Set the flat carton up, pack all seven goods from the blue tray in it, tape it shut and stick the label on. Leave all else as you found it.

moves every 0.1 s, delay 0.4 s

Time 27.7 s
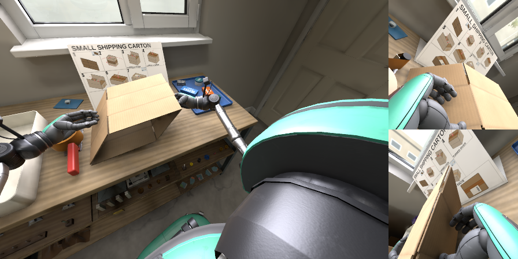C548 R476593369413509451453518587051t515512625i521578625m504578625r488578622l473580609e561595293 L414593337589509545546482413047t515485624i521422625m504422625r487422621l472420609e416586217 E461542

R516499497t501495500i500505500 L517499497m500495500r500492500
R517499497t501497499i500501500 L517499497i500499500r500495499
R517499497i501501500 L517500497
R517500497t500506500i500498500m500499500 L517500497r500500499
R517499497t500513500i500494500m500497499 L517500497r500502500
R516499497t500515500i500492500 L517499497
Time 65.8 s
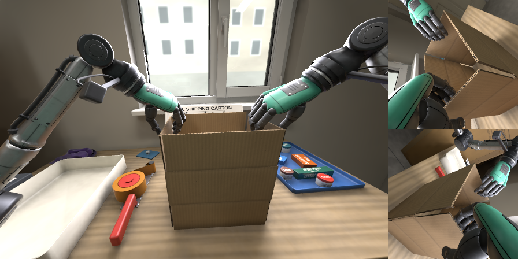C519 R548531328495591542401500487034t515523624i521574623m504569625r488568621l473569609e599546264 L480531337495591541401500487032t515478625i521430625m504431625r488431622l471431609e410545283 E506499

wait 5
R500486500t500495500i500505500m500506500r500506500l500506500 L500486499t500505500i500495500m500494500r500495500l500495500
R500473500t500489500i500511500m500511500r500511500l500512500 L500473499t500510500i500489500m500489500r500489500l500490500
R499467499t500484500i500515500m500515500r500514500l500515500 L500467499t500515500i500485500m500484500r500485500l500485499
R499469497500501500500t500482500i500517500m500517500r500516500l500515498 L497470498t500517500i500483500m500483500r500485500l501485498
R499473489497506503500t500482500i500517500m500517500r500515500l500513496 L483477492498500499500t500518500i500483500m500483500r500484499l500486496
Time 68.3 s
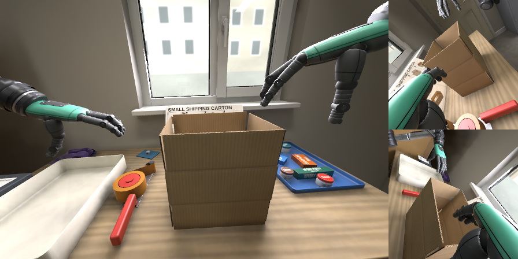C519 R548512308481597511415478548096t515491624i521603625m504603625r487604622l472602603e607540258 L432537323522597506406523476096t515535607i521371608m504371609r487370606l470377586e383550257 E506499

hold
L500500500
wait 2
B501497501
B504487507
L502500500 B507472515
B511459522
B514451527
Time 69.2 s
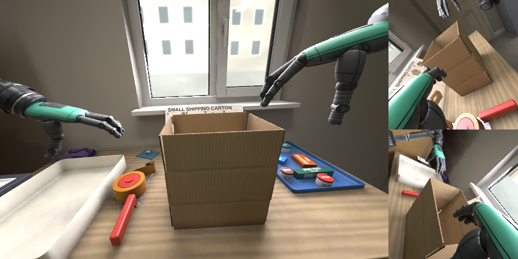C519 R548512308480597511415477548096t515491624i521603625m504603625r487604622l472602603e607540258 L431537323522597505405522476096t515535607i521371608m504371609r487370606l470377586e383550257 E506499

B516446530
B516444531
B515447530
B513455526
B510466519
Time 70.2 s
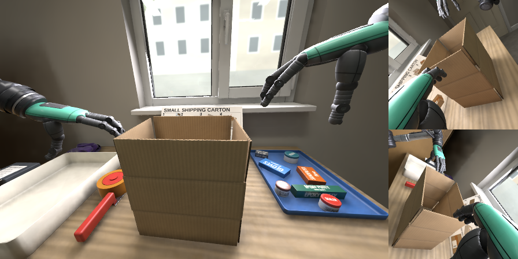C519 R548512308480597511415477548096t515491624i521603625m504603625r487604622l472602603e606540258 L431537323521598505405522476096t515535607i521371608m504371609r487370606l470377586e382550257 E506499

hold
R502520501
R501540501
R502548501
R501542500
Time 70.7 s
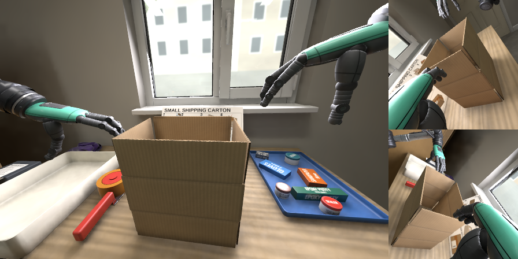C519 R548512308480597511415477548096t515491624i521603625m504603625r487604622l472602603e607540258 L431537323522597505405522476096t515535607i521371608m504371609r487370606l470377586e383551257 E506499

R500525500
R500508500
hold
hold
hold
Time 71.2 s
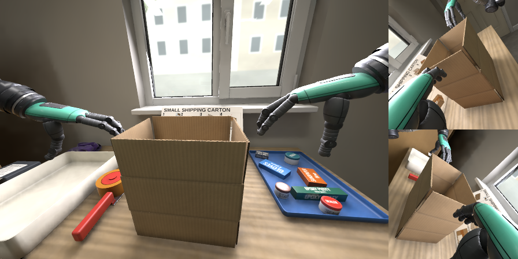C519 R548531309480597511415477548096t515491624i521603625m504603625r487604622l472603603e612553250 L431537323522597505405522476096t515535607i521371608m504371609r487370606l470377586e383551257 E506499

hold
hold
R499500500
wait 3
R485499501 L513499496
R471499503 L526499494500499500500
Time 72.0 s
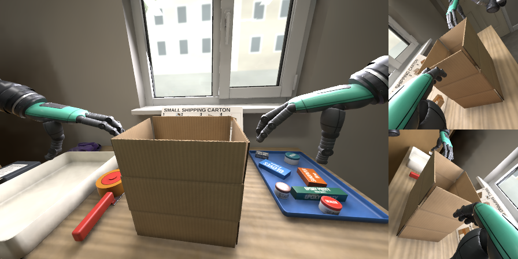C519 R549532309480597511415477548096t515491624i521603625m504603625r487604622l472603603e612553250 L431538323522597505405522476096t515535607i521371608m504371609r487370606l470377586e383551257 E506499

R469499504 L528499495
R475500503 L524500496
R479502502 L522502497
R479505502i501503500 L521504497i500498499
R479508502 L521507498
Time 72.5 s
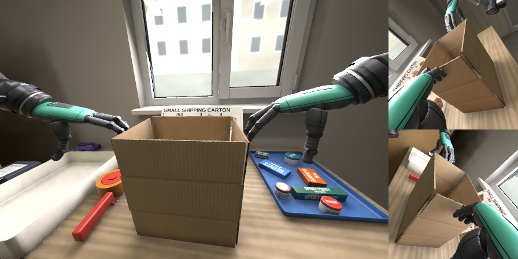C519 R541532310481597511415478548096t515491624i521603625m504603625r487604622l472603603e610553253 L438537321521598505406522475096t515535607i521371608m504371609r487370606l470377586e383551258 E506499

R480510502i503506499 L520510498i501495497
R481512502i503508498e496503504 L519513498
R482515502i503509497 L517515497i502494496e499504497
R485517502 L515517498
R487518501i502505498 L513518498i503497498
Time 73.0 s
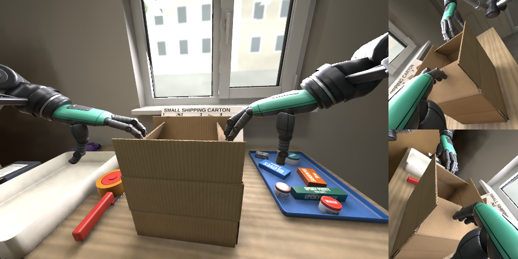C519 R530534311480597511415477548095t515491624i519598626m504603625r487604622l472603603e605553258 L449539320522597506406522475096t515535607i520375610m504371609r487370606l470377586e385553260 E506499

R489520501i502506498 L511520499i501500500
R491521501i501506498 L508521500i500502501
R494523501i500504499m501501500 L505522500i499502502m501499500
R497520500i499498500 L503519500i499502501
R501502500i498496501m501500500 L500501500
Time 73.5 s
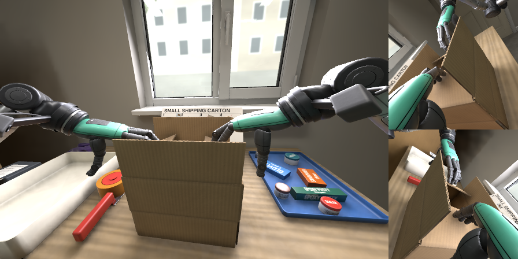C519 R522543313480597512415477548096t515491624i522602625m503603625r487604622l472603603e603556260 L457548319522597506406523475096t515535607i522369606m503371609r487370606l470377586e385556259 E506499

R505483500 L496483500m501501501
R509474499m501499501 L491474501i500501501
R513474498m501498501 L487474501
R517476498m500498501 L483476502m500502502
R519476498m500498500 L484477502501501502500
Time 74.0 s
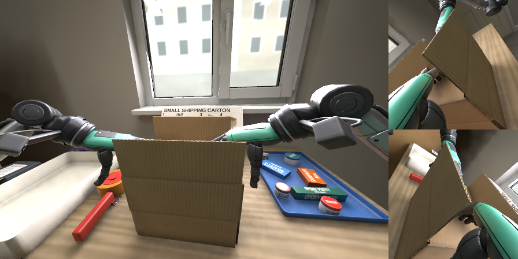C519 R520548313480597512415477548096t515491624i521604625m504605625r487604622l472603603e603560258 L459553318522597506406523475096t515535607i521371607m504369608r487370606l470377586e384558257 E506499

R512466497m499499500 L500469501504507507500m499500500
R501456495499502499500 L520461500507514513500
R485460485498509498500 L537467506506513513500m500500499
R472473473497515497500 L546479512504509509500
R464485465496519497500 L550487516503506505500
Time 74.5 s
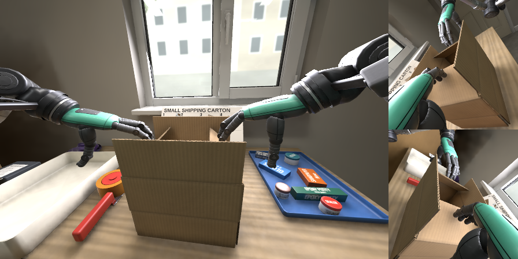C519 R528534312480597511415477548096t515491624i521603625m505603626r487604622l472603603e604553259 L452539320520598506405521477096t515535607i521372608m504371610r487370606l470377585e386554261 E506499

R461492462496521497500 L550490517503504504500e538480523
R461495462496521497500e479464510 L551492518503503503500e538480518
R461495461496521496500e477454505 L549496518503503503500
R460494461496521496500e475442497 L539511514503503502500e521493507
R463496464496519497500e475441490 L527527510502502501500e512511505
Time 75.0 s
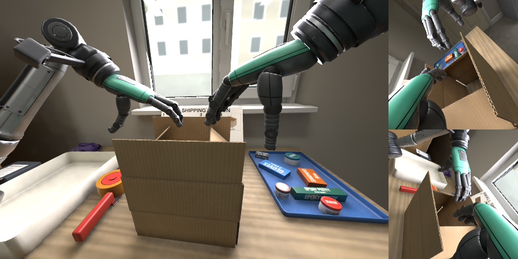C519 R514519297489599509431485570096t515491624i521603625m504603626r488604622l472603603e595535267 L476526326504599512400504498096t515535607i521372608m504371609r487370606l470377585e410539283 E506499

R476501478497512499500e486462489 L512530505501501500500
R492509493e498488494 L504528502
R501512501e506502498 L502524502
R502512501 L501524501
R500511500500500500500 L499524500
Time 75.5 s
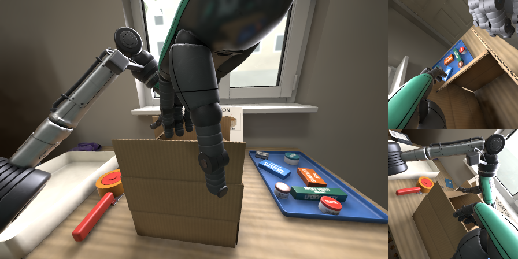C519 R496518280498600505458494591096t515491624i521603625m504603626r488604622l472603603e584509265 L494533333500599515400500502096t515535607i521372608m504371609r487370606l470377585e423539288 E506499

R499511500 L499524500
R500511501 L500525500t501500501
R501511503 L500524500
R502508510 L500517501
R502504517 Lt502499501i501500500
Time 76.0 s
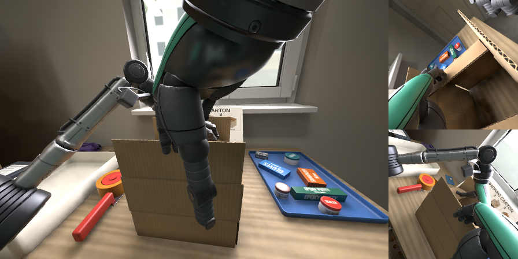C519 R496524280498600505459495591096t515491624i521603625m504603626r488604622l472603603e585510265 L494544333500599516400500502096t514536606i521371608m504371609r487370606l470377585e419545287 E506499

R502502521 L499505501
R503502521 Li501500500m500500501
R503504521
R503505520
R502504514r498504499 Lt503499501
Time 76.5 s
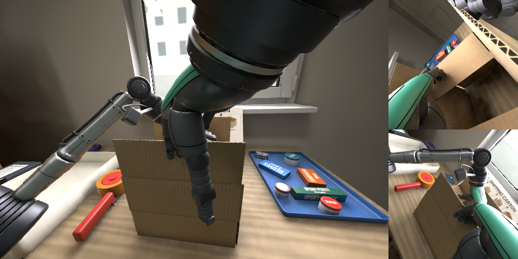C519 R497528285498600505458495591096t515491624i521603625m504603626r488603622l472603603e587514266 L494551333501599516400500502096t515536607i521371608m504371609r487370606l470377585e417550286 E506499

Rr497506499 Lt504499501
Rr497507498 Lt505499501
Rr496508498 Li501500501m502501501
R501502503r496508498 Lm503501501
R501504510r496509498 L500503503t506499501
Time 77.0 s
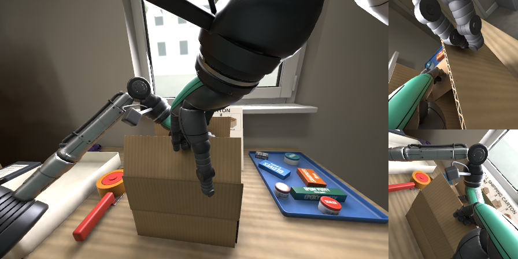C519 R498529293498600505458494591096t515491624i521603625m504603626r489599622l472603603e588517267 L494551333501599516400500502096t513536607i521371607m502370609r487370606l470377585e417550286 E506499

R502507517r496509498 L500503506i502501501
R503512519r496509498 L501504507t506499501m502502501
R503515518r496509498 L501504507
R503518516 L501503505t506499501i501502501
R502520513e505508500
R502522509r498503499 Lt504498501
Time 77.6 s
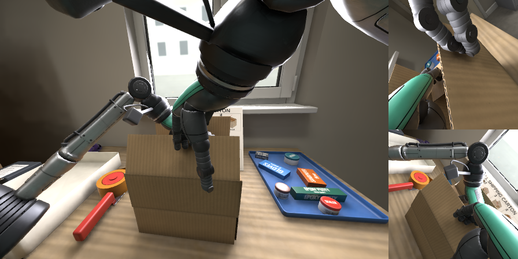C519 R498531297498600505458494591096t515491624i521603625m504603626r488603621l472603603e588519268 L494551335501599516400500502096t514536607i521370608m504370609r487370606l470377585e418550286 E506499

R501522506r499501500 Li500501500
R501523505r500499501 Li499501500
R500523503m500501500r502496501 L499500501m499501500
R500517502r502495501 L499482501t502497502
Rr502496501 L500462501
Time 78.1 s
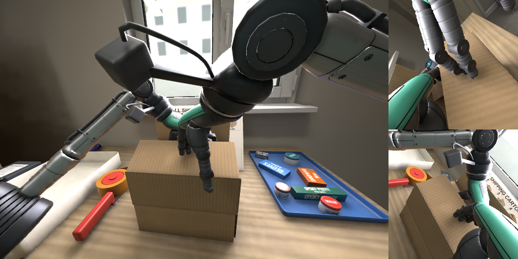C519 R499538303498600506458494591096t515491624i521603625m504603626r485610620l472603603e590522268 L494551336501599516400500503096t516536606i522371608m505371609r487370606l470376585e419550286 E506499

L500450501t500499501
L499450501500499500500t497501499m499499500
Rm499501502 L493458503500492498500t497502499i500499500e504472500
L486468505499485496500e492481496
L479482508499479495500t499501500
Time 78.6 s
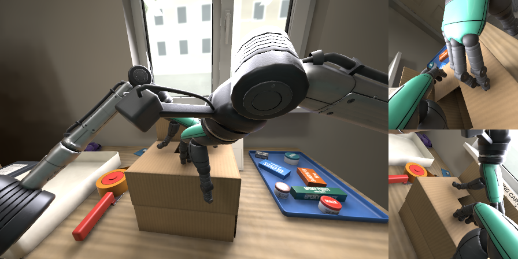C519 R499545304497600507459492591096t515491624i521603625m504603624r487605621l472603603e591526268 L494543336500599516400500502096t519534608i521372608m505371609r487370606l470376585e421545288 E506499

L477495509499476495500
Rm500500502 L477501509499475495500
L478502509499475494500
L477503508499475494500
L478508508499477495500
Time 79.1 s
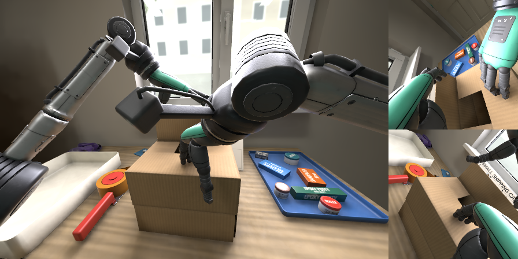C519 R499545304497600507459492591096t515491624i521603625m504604625r487604622l472603603e591526268 L489523338502599515402504483096t516535607i521371608m504370609r487370606l470376585e421534287 E506499

L484524506499483496500
L490536502499490498500
L494527494499495500500
Rm501498501 L496513486497498503500i499505503
L497508483494500506500i499509507m502507504e495495497
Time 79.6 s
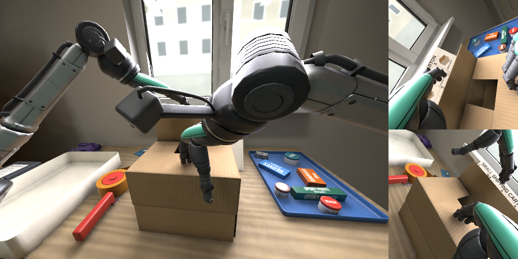C519 R499545304497600508459492591096t515491624i521603625m504604626r487604622l472603603e592526268 L477525341505599515421513440096t515535607i521371608m504370609r487370606l470376585e409538282 E506499

Rm501496500 L497507483493501507500i499511508m502509505
L497509483492500508500i499513509m503510506
L496511483492500508500i499514510m503512506
L497514483491501509500i498515510m504513506
Rm500497502 L497518484491501509500i498516511m504512506
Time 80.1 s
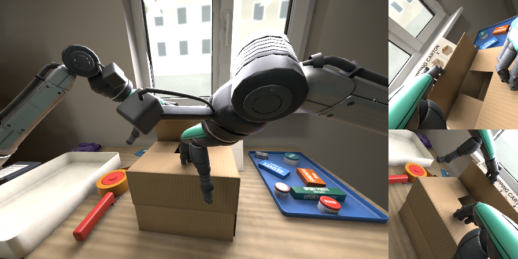C519 R499545304497600508459492591096t515491624i521603625m504606626r487604622l472603603e591526268 L474532337505599515428514433096t515535607i522364602m502364605r487370606l470376585e401543278 E506499

Rm501495502 L497521487492500508500i497515510m503511505
Rm501493502 L497523490
Rm501492502 L496523493i495509505
Rm501491502 L497523495i494507503m500501500
L498523497i495504502m499496499
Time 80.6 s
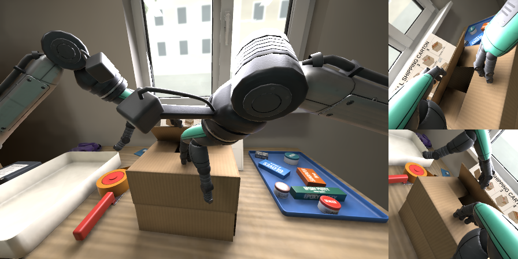C519 R499545305497600507459492591096t515491624i521603625m503607624r487604622l472603603e591526268 L472534326498600508426504433096t515535607i524370607m504371609r487370606l470376585e399542277 E506499

R499504500m501491502 L498520499i495502501m498493497
R499495499m501492502 L499504501i497500500m498493497
R499485497 L500486505i498499499
R500477494 L501477509i500498498
R500476490m500498501 L502477513500500500500i501497498
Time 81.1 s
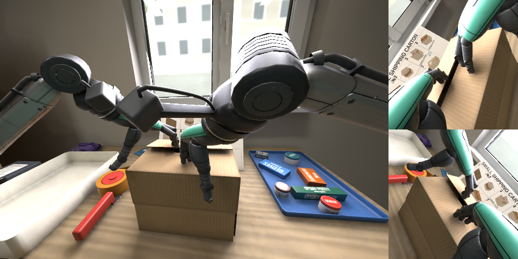C519 R499544304497600507459492591096t515491624i521603625m504604625r487604622l472603603e591526268 L472546321494600505426499433096t515535607i520378612m505376612r487370606l470376585e395547272 E506499

R498477486m499501500e495483497 L502481517502500498500
R497478485m499505499 L502483519503500497500i502497499
R498471489m499505498 L501475512i502498499
R500467495m500504499 L501468504i502498499
R500477499 L501477500
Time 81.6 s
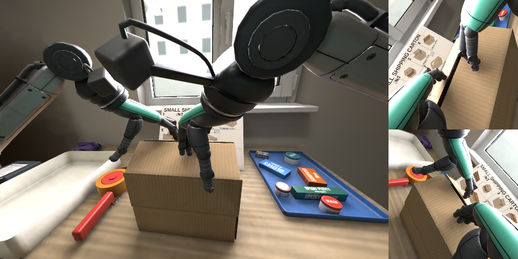C519 R499536301497600505458494591094t515491624i521603625m505597627r488604622l472603603e589522268 L472538324494600504427499432096t515535607i518375610m504371609r487370606l470376585e399543276 E506499

R500492500m500501500 L501492499
hold
hold
hold
hold
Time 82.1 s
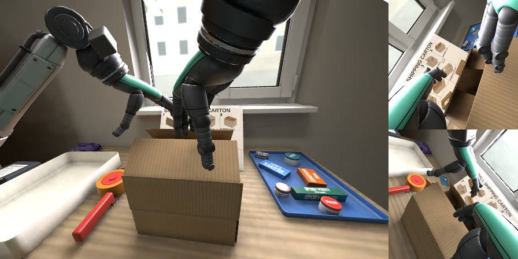C519 R498522297498600505458495591096t515491624i521603625m504603625r488604622l472603603e586514267 L472526329497600507427502432096t515535607i521372608m504371609r487370606l470376585e405537279 E506499

L499499500
hold
hold
L500500499
hold
hold
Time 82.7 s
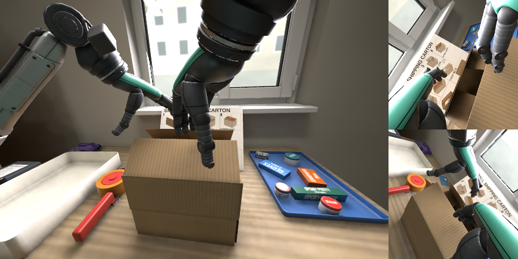C519 R498522297498600505458495591096t515491624i521603625m504603625r488604622l472603603e586514266 L472526329497600507427502432096t515535607i521372608m504371609r487370606l470376585e405537279 E506499

R500496503t500508501i500492501m500495500r500495500l500498501 L493498483497504495500t500494505i500505504m500505504r500506505l502505505
R500491508501500500500t500513501i500486501m500489500r500489500l500493503 L487495465494509491500e478509485
R499488511502501500500t500513500i500487500m500488500r500488500l500493503 L480493454493510489500i500505504m500505504r500506504
R498488512503501501500t500510500i500490500m500488500r500488500 L477492449493510488500t500498502i500503502m500503503l500499499
R496488515503501501500t500510500i500489500m500488500r500488500l500494503 L475495448493509489500i500501500m501500500
R494488518504502501500t500507500i500495500m500488500r500488500l500490503 L474498449493509490500t500493504i500505503m500503501
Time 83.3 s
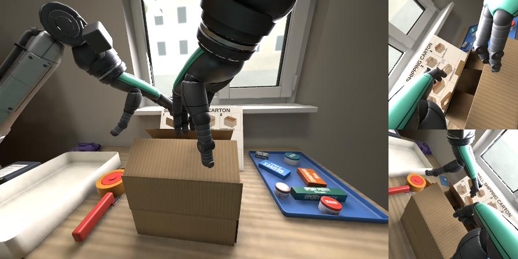C519 R498522298498600505458495591094t515493624i521601625m504602625r488603622l472602604e585514266 L471526326500600505425503434096t515534608i521373609m504372610r488371607l470378587e403538278 E506499

R490488520506502502500i500496500m500495500r500495500l500489502 L473505450495508490500t500499500i500499499m500501500
R487489522507502503500t500503500i500497500m500496500r500496500 L474511453496507492500t500495503i500503502m500503502e462507439
R487493518506502502500t500503500l500496500 L481514466497505495500t500503499i500498500m500500501e469494439
R489496513504502501500t500501500i500499500m500499500l500497500 L488514479498504498500t500503498e476477437
R491497511504501501500t500511498i500494499m500496499 L494514486498504500500e484457433
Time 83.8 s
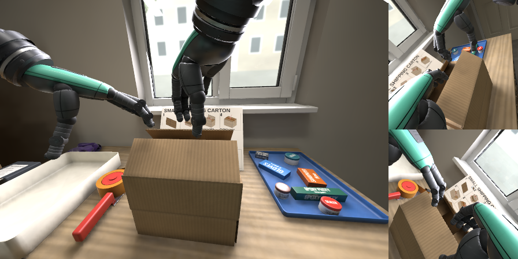C519 R497515306497599509460490591056t515511625i521582626m504582625r488583622l472591609e582512267 L460523300520598493416513447096t515528614i521379613m504377614r488377611l472382592e387545264 E506499

R491497511504501502500t500502500i500498500m500499500 L496514488498503500500t500501499e493453437
R491498510504501502500t500499500i501500500m500501500 L495514488499503499500
R487498513505502502500m500502500 L493520488499503498500
R478497521507503503500e484495502 L494536488499505500500
R470497526509504503500i500501500 L497550489499508501500
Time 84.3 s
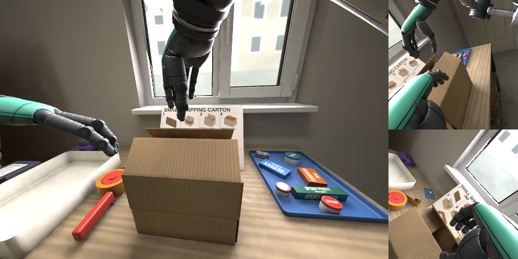C519 R490511315494598519464480591047t515516624i520578625m504578625r488579622l472581609e576510268 L451529283527595487413518454096t515529613i521378614m504378615r488377611l472382592e372537230 E506499

R468497527511504503500 L501556492499510502500
R470498526511503504500 L505554495499510503500
R474498523510503504500 L508549498498509503500
R480498517508503503500 L508537499499507502500
R489499508 L504519499500504501500
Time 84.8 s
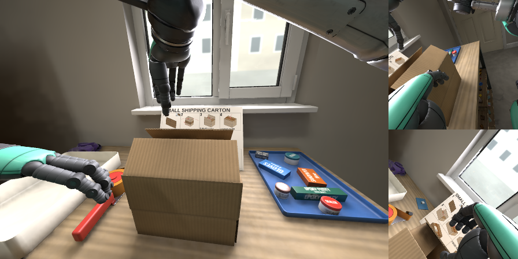C519 R481510325491595530469469590048t515515624i521578625m504578625r488579622l472581609e568508270 L449545277526595482409518462096t515528614i521378614m504378615r488377611l472382592e373526209 E506499

hold
hold
hold
hold
L500500500
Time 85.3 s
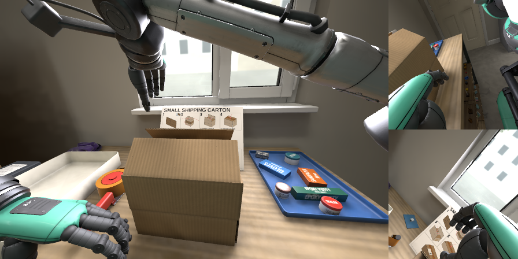C519 R468509336488589543475455586048t515515624i521578625m504578625r488579622l472581609e557508271 L452567275520595477404514475096t515528614i521378614m504378615r488377611l472382592e372528214 E506499

hold
R500500499
hold
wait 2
R500494499e497504503 L500494499e499498500
R500484497501500500500e492508505 L500486499501500500500e499490499
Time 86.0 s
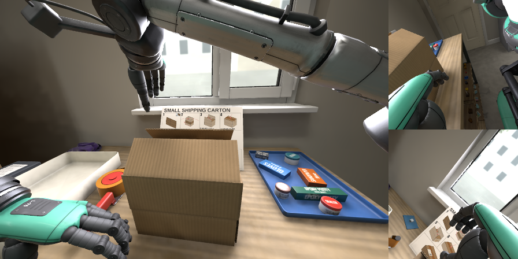C519 R468509336488589544475455586048t515515624i521578625m504578625r488579622l472581609e557509272 L452568275520595477404514475096t515528614i521378614m504378615r488377611l472382592e372528214 E506499

R499475496e487507504 L500477499e498483499
R500473497e484504502 L500474498e498481501
R500475499e485500499 L500475499e498481502
R500483501e488499497 L500481500e498482502
R500486503e488499496 L500483501e498481503
R500489503e488500495 L500487501e499479503
